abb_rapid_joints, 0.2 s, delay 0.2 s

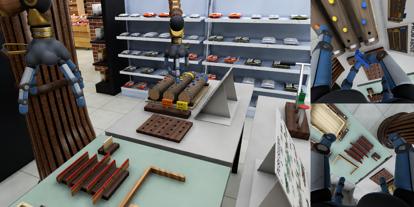R joints 92 60 -102 125 59 -97 -55, 474 -422 339, 0 0 -100, 0 100 0, 195, tips 0 -110 179, 109 0 179, 0 109 179, -109 0 179. L joints 56 84 -131 106 69 -53 -92, 555 336 203, 0 0 -100, 88 47 0, 6, tips 0 14 175, 125 0 174, 0 -12 174, -122 0 175. Torso joints 642. Base. Camera 1100 -882 621, -45 79 -41, 87 48 -2
T_ROB_R: MoveAbsJ [91.5,60.4,-102.4,124.9,58.9,-97.4,-55.3], vmax, fine, tool0;
T_ROB_R: g_MoveTo 195.4;
T_ROB_R: Set_thumb [0.0,-109.6,178.9];
T_ROB_R: Set_index [109.4,0.0,179.0];
T_ROB_R: Set_middle [0.0,109.4,179.0];
T_ROB_R: Set_ring [-109.4,0.0,179.0];
T_ROB_L: MoveAbsJ [56.1,84.2,-131.2,106.2,69.2,-53.1,-92.3], vmax, fine, tool0;
T_ROB_L: g_MoveTo 6.1;
T_ROB_L: Set_thumb [0.0,13.7,175.4];
T_ROB_L: Set_index [124.9,0.0,173.6];
T_ROB_L: Set_middle [-0.1,-11.9,174.4];
T_ROB_L: Set_ring [-122.5,-0.1,174.6];
Set_torso [641.8];
Set_base [0.0,0.0,0.0];

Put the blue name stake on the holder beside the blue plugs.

T_ROB_L: MoveAbsJ [57.1,84.5,-129.5,102.5,73.1,-53.5,-115.6], vmax, fine, tool0;
T_ROB_L: g_MoveTo 0.0;
T_ROB_L: Set_thumb [0.0,0.8,166.9];
T_ROB_L: Set_index [129.6,0.0,170.3];
T_ROB_L: Set_middle [0.1,7.1,162.0];
T_ROB_L: Set_ring [-122.1,-0.1,174.8];
Set_base [-0.1,0.1,0.0];
